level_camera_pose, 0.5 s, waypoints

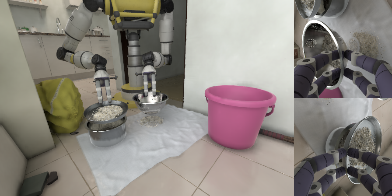R -306 316 884, 19 79 -58, 25 -61 -75, 0, tips 30 -2 231, 29 23 232, -29 24 232, -29 -3 231. L 9 308 979, 0 77 -63, 0 63 77, 1, tips 30 14 234, 29 -13 234, -29 -14 234, -29 12 234. Camera 513, -2 32 95, 100 5 0
R423579471519579442525439425000t500500500i500500500m500500500r500500500 L502577495500577437500563577001t500500500i500500500m500500500r500500500

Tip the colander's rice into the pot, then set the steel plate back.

R424579471521577440524436427000t500509496i500481492m500479490r500513494 L502576495500576435500565576000t500484492i500527487m500526487r500472486
